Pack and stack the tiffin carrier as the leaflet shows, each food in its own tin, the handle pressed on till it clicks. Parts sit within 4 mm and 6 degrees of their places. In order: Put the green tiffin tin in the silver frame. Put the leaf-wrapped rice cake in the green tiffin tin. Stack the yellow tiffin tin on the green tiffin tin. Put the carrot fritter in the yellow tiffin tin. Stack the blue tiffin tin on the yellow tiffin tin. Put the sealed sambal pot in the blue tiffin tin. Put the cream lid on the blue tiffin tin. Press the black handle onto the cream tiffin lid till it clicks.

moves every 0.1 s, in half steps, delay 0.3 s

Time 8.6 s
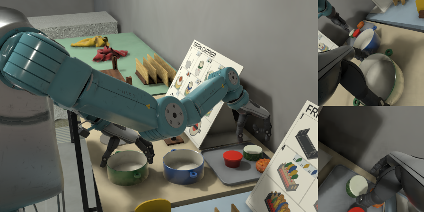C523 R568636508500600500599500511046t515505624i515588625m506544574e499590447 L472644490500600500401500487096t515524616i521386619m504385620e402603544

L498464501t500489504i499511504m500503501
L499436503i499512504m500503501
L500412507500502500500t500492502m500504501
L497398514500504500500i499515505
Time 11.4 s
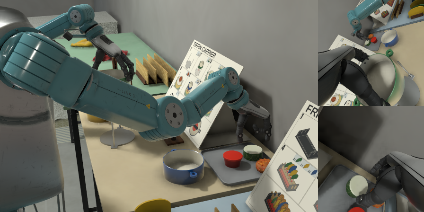C523 R568636508500600500599500511046t515505624i515588625m506544574e499590447 L458597550500600500407500538096t515519618i522390621m504390622e372575577

R501528502 L500536500
R500528500 L500528500
R500524500 L500534500
R500520500 L500546500
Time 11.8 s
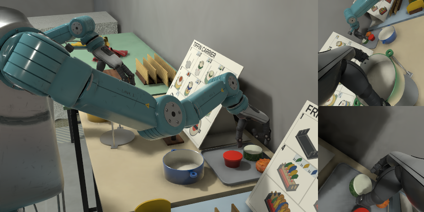C523 R568641509500600500599500511046t515505624i515588625m506544574e498590448 L458607549500600500408500538096t515519618i522390621m504391623e370580576

R500510500 L501558497
L499568498
L500574500
L500576500
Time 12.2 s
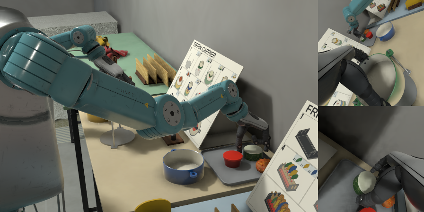C523 R568646509500600500599500511046t515505624i515588625m506544574e497590449 L458614549500600501407500538096t515519619i522390621m504391623e368583574

L500574500
L500568500
L500550500
L500532500
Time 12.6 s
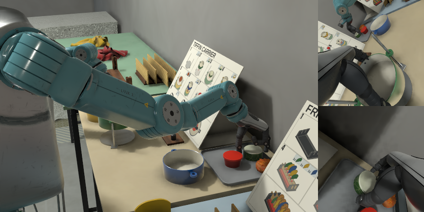C523 R568646509500600500599500511046t515505624i515588625m506544574e497590449 L458629549500600500408500538096t515519619i522390621m504391623e366588571

L500514500
hold
hold
R500502500t500502500i500497500 Lt501495502i499511504m500503501
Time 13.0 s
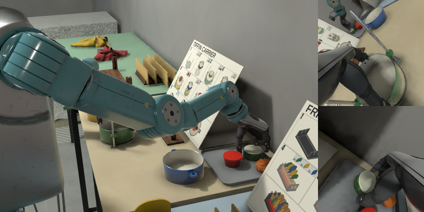C523 R568647509500600500599500511046t515505624i515588625m506544574e497590449 L458642549500600500407500538096t515519619i522390621m504391623e366592568

R500504500t500508500i500492500 L500500500t500498500i499504501m500501500
Rt500511500i500488500 Lt500501500i500499500m500499500
Rt500511500i500490500 L500496500t498501499i500499499m500499499
Rt500503500i500495500 L500470500t500502499i500499499m500498498
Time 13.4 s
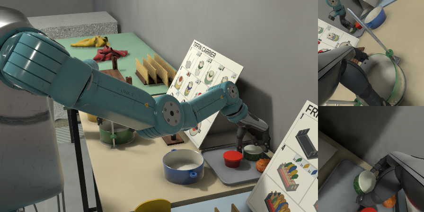C523 R568647509500600500599500511046t515505624i515588625m506544574e497590449 L458642549501600500408501538096t515520619i522390621m504391623e365592568

Rt501500500i501498500 L501442504500498500500t499502499i500498499m500497498
Rt501504499i501494499m500500498 L504420521500496500500t501506497i500493496m500493496
R500498500t500509499i501490499m500500497 L507414543500492500500t497504498i500493496m500492496
R500484500m500500497 L507432572500486500500i500495496
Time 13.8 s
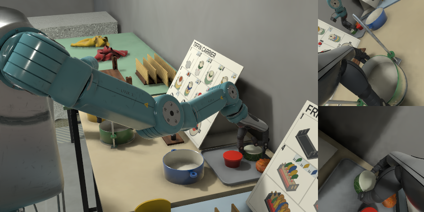C523 R568647509500600500599500511034t515513625i515579625m506544574e497590450 L458638549501600501407500538096t515522618i522388620m504389621e365592569

R497464499t500511499i501489499m500500497 L503460594498480501500t500500499
R487438502500498500500t501512499i501489499m500500497 L489488606498478501500
R471420503500496500500m500500497 L476508608500476500500
R445420503500494500500m500500497e500520471 L459522602500476500500m500499500
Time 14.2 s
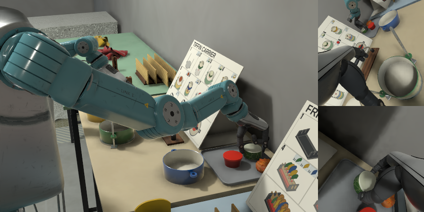C523 R568645509500600500599500511032t515513624i515577625m506544571e497590449 L460623561501600501405501530096t513526615i522381616m504381617e366585573

R421432504498492501500 L448530592500476500500e452484503
R406452507498490501500m500500497 L435536582501478502500
R400464512499490503500 L427536570501480502500
R395472515499488503500m500500497e489518488 L432530553500482500500
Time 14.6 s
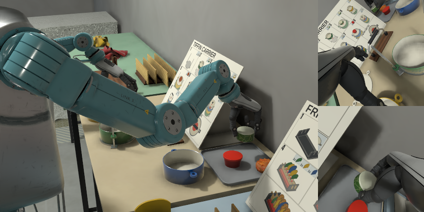C523 R559629509501600500599499514029t515515624i515575625m506544568e497593444 L453625582500600499401500514096t515526615i522381615m504380617e361582574

R394474518498488501500e493510493 L447522535502488499500
R396478521498488501500t500507499i500493498m500501498e494504502 L472512519502494499500
R395476527499488503500t500506500i500494499e496498512
R396476531499488503500t500504499i500495499e507486517
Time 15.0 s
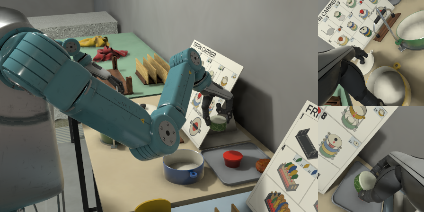C523 R541622512501600501598499521028t515516624i515575625m506544565e494599441 L441631595500600499400500501096t515526615i522381615m504380617e350578574

R397476533501488502500t501505500e513474523
R399476536500488500500e514466532
R398476539498488501500t501508499i501493499m500500501e512458543
R401476542499488503500t500508499e508454552
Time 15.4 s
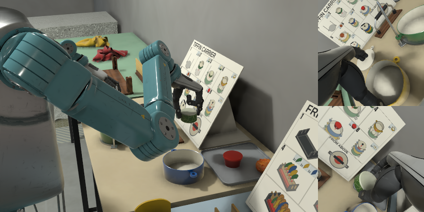C523 R516617518501600500595499531029t515516624i515574625m506545563e494599442 L437633598501600500400501498096t515526615i522381615m504380617e347578574

R403476545499488503500e503448558
R404476547499488503500t500506499e496444563
R406474550500488500500i501494500m500500501e489438567
R408474554500488500500t500505500e481434568
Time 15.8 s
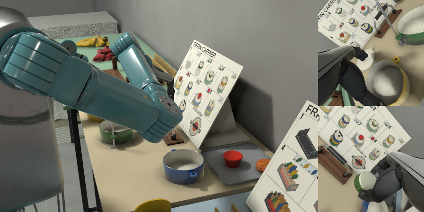C523 R498612525501600500593499538028t516517624i515574625m506545564e496591450 L437633598500600500400500498096t515526615i522381615m504380617e347577574

R410476555501488502500m500500501e473430568
R412476559499488503500t500504500i500495499m500500502e464430565
R418476557498488501500t500503499i500497499m500499502e457428562
R432480550501490502500m500499503e460438548
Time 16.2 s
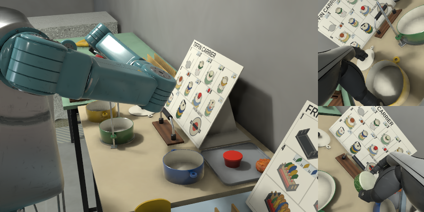C523 R478607535501600500589499546028t515517624i515574626m506545565e494578464 L437633598500600500400500498096t515526615i522381615m504380617e347578574

R451486535t500502500i500498500m500499503e467454534
R474492519501496502500t500505500i500496500m500500503
Rt501509499i501492499m500501500
Rm500500497
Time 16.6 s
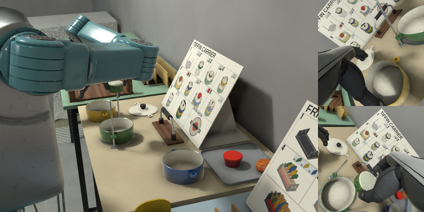C523 R460603548500600500585500553029t515516624i515574625m506544567e485563477 L437633598500600500400500498096t515526615i522381615m504380617e347578574

Rt500506499i500494499
R500502500t500504500i500496500m500500498
R501522502t500503500m500500501e502500499 L500510500
R503546501502502499500t500502500i500497500m500500502e501510497 L500518500
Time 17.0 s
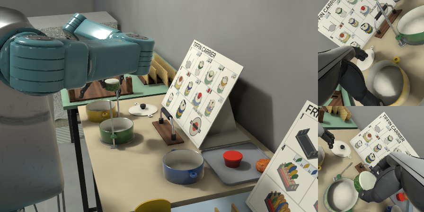C523 R458602550500600500584500554028t515516624i515574626m506544567e483560480 L437633598500600500400500498096t515526615i522381615m504380617e347578574

R503568501m500500503e497528495 L502526499
R501582502500500500500t500502500i500498499m500500503e493540493 L500528500
R500590500m500500503e490544492 L500530500
R500590500t500502500e486552490 L500530500
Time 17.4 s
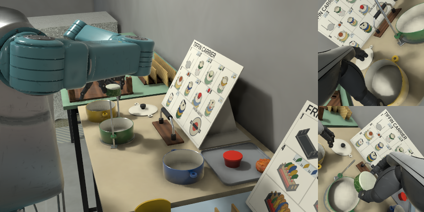C523 R458609550500600500585500553029t515516624i515575626m506544568e483561479 L437635597500600500400500498096t515526615i522381615m504380617e347578573

R500590500t500504500i501496500e481564486 L500526500
R500588500t500508499i501493499m500500499e477568484 L500520500
R499580498t500512498i501489498m500500497e473564482 L500510500
R499568498t501511498i501490498e474550483 L500504500500502500500
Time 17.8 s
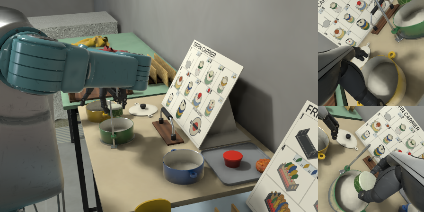C523 R458627550500600500584500554030t515515625i515575625m506544571e481571478 L437642597501600500400501498096t515526615i522381615m504380617e348581572

R500546500t501508499i501492499m500500497
R502528499t501507499i501493499m500500497
R500512500t500505500i501494500
Ri501495500
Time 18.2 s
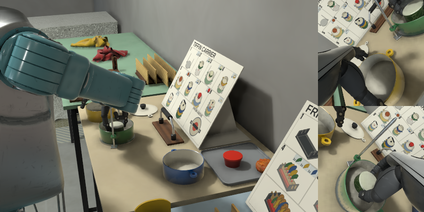C523 R458643550500600500584500554028t515516624i515574625m506544568e475584474 L437644597500600500400500499096t515526615i522381615m504380617e349582572

R500500500t500504500i500496500
R500500500t500503499i500497499m500500502
Rt500502500i500498500 Lt500498501i499502501m500504502
Rt500501500i500499500m500500501 Lt500492505i499507505m500506503
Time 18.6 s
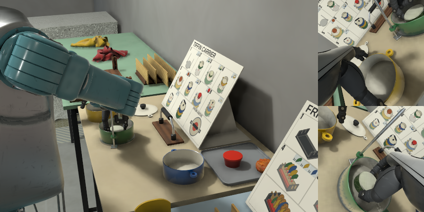C523 R458646550500600500584500554028t515516624i515574626m506544566e474585474 L437644597500600500400500499096t515526615i522381615m504380617e349582572

R500498500t500500501i501500500m500500499 L500502500t500490507i500510507m500506504
Rt500499500i500501500 Lt500492505i500507504m500505503
Rt500499500i500502500 Lt500502499i500501500m500504503
Rt500498500i500502500 Li500504502m499500500
Rt500495500i500507500m500500501 Lt501486505i500507503m500501499
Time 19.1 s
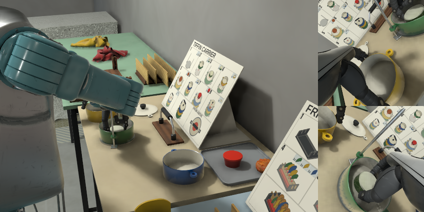C523 R458646550500600500584500554030t515515625i515575626m506544567e474585474 L437644597500600500400500499096t515521619i521385619m504385620e349582572

Rt500489500i500511500m500500504 Lt501480507i500511504m500502499
R500494500t500491500m500500506 L500498500t500476508i499513505m500504501
R500472500t500496499m500500506 L500486500
R500442500t500501499m500500504 L502464499500500500500t500479506i499514505m500504501
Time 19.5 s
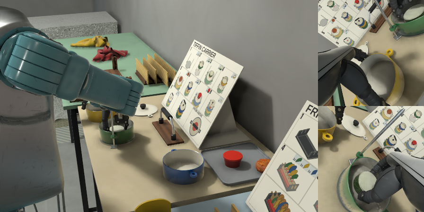C523 R458646550500600500584500554034t515512625i515578626m506544566e474585474 L437644597500600500400500499096t515521619i521387620m504387621e349582572

R503414498 L502432496t501482505i499513504
R511396495t500501500m500500501e532456508 L503408493500502500500t501489503i499508502m501501500
R524392489m500500501e547440505 L505396489500504500500t500512496i500494498m500499502
R540400481e561422498 L508394480500506500500t500514496m500499502
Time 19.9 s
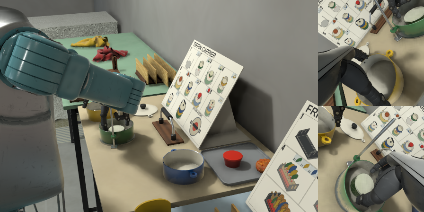C523 R458640550500600500584500554045t515505624i515588626m506543573e476583474 L437640597500600500400500499096t515516621i521388621m504388622e348581573

R547432476500502500500e557434488 L511416476
R531472484 L507456486
L502490496498502501500
hold
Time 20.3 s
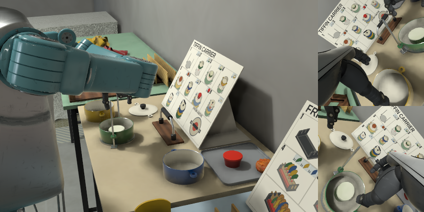C523 R462620548500600501584500554045t515506624i515588626m506543574e486571475 L438623596500600500400500501096t515508624i521394623m504390623e346573575

hold
hold
R523492487t500499500 L494514506500502500500t500504498i500496498m500496498
R550486474500502500500 L488532515t500509495i500490494m500491494
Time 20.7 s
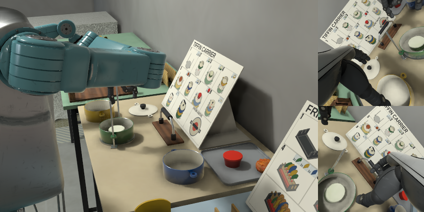C523 R467614546500600501585499553045t515506624i515588626m506543574e490567473 L439614593500600500400500503096t515515621i521391622m504390624e347572576

R577494461 L486562519500504500500t501511494i500490493m500490493
R593506452500502500500 L488588518t500508495i500493495
R601516450500502500500e564500426 L488598515500504500500t499504497
R603520448500504500500e555498425 L491588511t499501499
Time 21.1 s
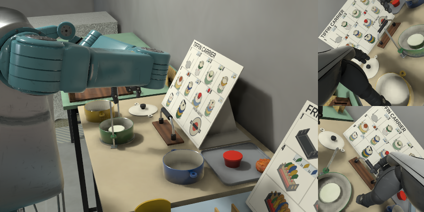C523 R470613544500600501585499553045t515506624i515588626m506543574e494567470 L438616594500600500400500504096t515517621i521389621m504388623e347573576

R600522448e547500423 L494572506
R599524446498502501500e540502423 L498556501
R600526448498502501500e535502426 L499532498
R599526451500504500500e529502428
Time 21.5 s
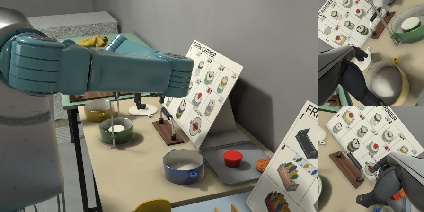C523 R492615532500600501586499551045t515506624i515588626m506543574e506567455 L436636598500600499400500506096t515526615i521381615m504380617e347579573

R598526449e524500431 L500500500
R598526449500502500500e519500435
R600528448500504500500e514500438
R600528448e508500444
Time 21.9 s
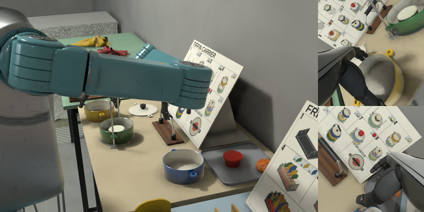C523 R513621521500600500587500549045t515506624i515588626m506543574e514568439 L435644598500600500400500506096t515526615i521381615m504380617e349582572

R597528447499502498500e507498452
R598526449499502498500
R598526449500504500500
R598526449
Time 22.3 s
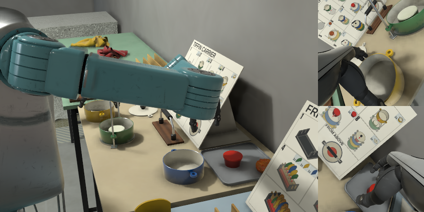C523 R531626512500600500588500548045t515506624i515588626m506543574e517568425 L436644598500600500400500506096t515526615i521381615m504380617e349582572

R598526449
R595526451502502499500
R579522460502504499500e501500497
R558516468
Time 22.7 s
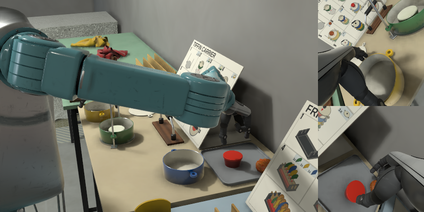C523 R555632499499600500589501546045t515505624i515588626m506543574e518568418 L436644598500600500400500506096t515526615i521381615m504380617e349582572

R532506483
R511502495499500498500
hold
R498500501
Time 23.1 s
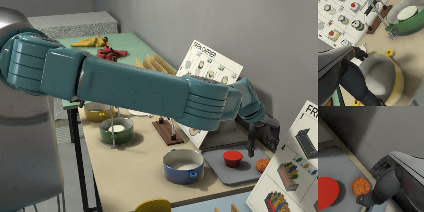C523 R570637491499600500590500544045t515505624i515588626m506543574e518568417 L436644598500600500400500506096t515526615i521381615m504380617e349582572

Lt500498501i500502501m500503502
L500502500t500491505i500507505m500508506
L501504502i500505504m500504503
Lt501495502i500502501m500501500
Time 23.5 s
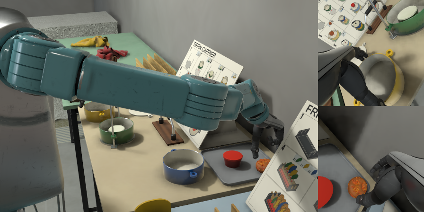C523 R573637490500600500590500544045t515505624i515588626m506543574e518568417 L436644598500600500400500506096t515526615i521381615m504380617e349582572

L500502500t501491503i500504501m500501499
Lt500485504i500509502m500504500
Li500510503
Lt500487504i499511504m500504501
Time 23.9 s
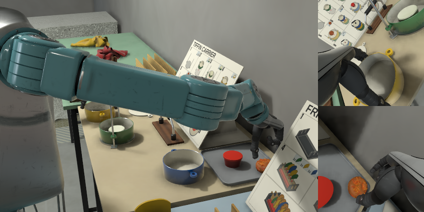C523 R573637490500600500590500544045t515505624i515588626m506543574e518568417 L436644598500600500400500506096t515520619i521385619m504385620e349582572

L500496500i499511504m500504501
L500482500
L500462500t500486503i499512504m500505501
L503430498
